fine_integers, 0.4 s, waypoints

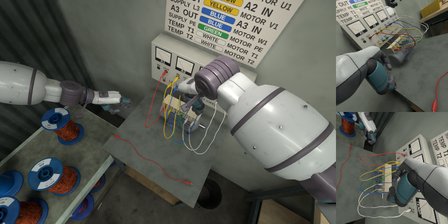R 711 -60 356, 10 -30 -95, 52 83 -21, 7, tips 24 38 133, 27 78 135, 8 54 93. L 647 266 150, 25 -24 -94, -72 61 -34, 7, tips 24 -39 133, 26 -78 135, 9 -54 93. Base. Camera 336 -116 879, 49 20 -85, 49 -87 8
71083,-5998,35607,7715,28385,-3971,718,2422,3821,13337,2653,7772,13520,805,5386,9304,64683,26638,15022,-12478,26950,-4891,710,2403,-3882,13332,2620,-7814,13495,882,-5449,9323,0,0,0

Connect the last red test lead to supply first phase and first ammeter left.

65198,-18602,33129,12743,27508,-2447,782,2429,3827,13338,2648,7748,13519,800,5389,9318,59249,28488,11352,-18236,24772,-2158,663,2417,-3799,13315,2616,-7792,13484,882,-5454,9338,9,-1,-1
